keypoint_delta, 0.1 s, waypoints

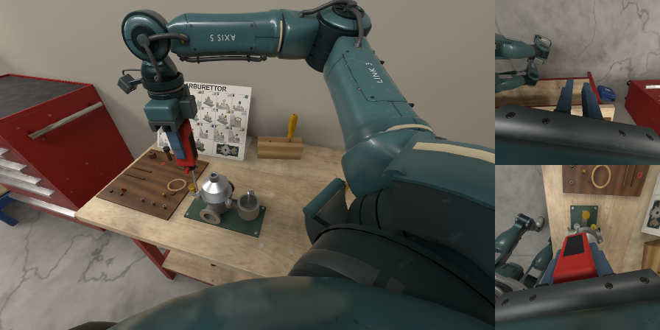R -146 253 339, 2 100 0, 4 0 100, 42. L -459 229 -45, 0 100 1, -85 -1 53, 16. Base. Head -42 42. Camera 1330, 0 68 74, 100 0 0

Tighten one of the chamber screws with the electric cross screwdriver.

R501498501497500510496500490 L499500500501501499501500499 B500500500 E501500
